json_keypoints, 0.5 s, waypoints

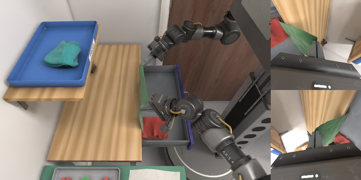R 465 -144 921, 73 36 -58, -52 -25 -81, 2. L 466 117 921, 73 -35 -58, 52 -26 81, 2. Base. Camera 477 516 1557, 3 -61 -79, -100 -2 -2
{"right": {"points": [377.8, -186.9, 990.4, 471.1, -140.9, 929.6, 459.8, -146.3, 912.0]}, "left": {"points": [378.4, 159.1, 991.1, 472.1, 114.0, 930.1, 460.6, 119.6, 912.3]}, "base": [0.0, 0.0, 0.000]}

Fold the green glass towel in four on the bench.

{"right": {"points": [415.8, -182.9, 965.5, 510.2, -143.6, 901.9, 499.0, -148.3, 885.5]}, "left": {"points": [416.3, 153.8, 964.9, 511.3, 114.2, 902.3, 499.9, 119.1, 885.4]}, "base": [-0.1, 0.0, 0.000]}
